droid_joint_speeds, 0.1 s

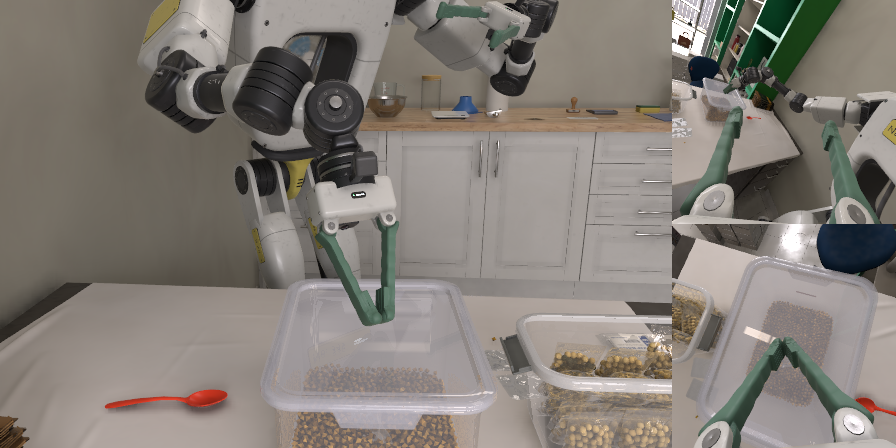R joints 66 30 -24 57 -53 -55 -105, 767 -467 176, 49 -13 -86, -26 -97 0, 0. L joints 43 49 -15 133 -46 18 -83, 414 97 511, 12 -99 -7, -90 -14 41, 124. Torso joints 542. Camera 1242 -904 482, -75 59 -29, 62 78 -1

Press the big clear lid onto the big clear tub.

[0.00, -0.01, -0.06, -0.09, 0.12, 0.08, -0.07, 1.00, 0.02, -0.01, -0.02, -0.02, -0.01, -0.01, 0.00, 0.00, -0.001]
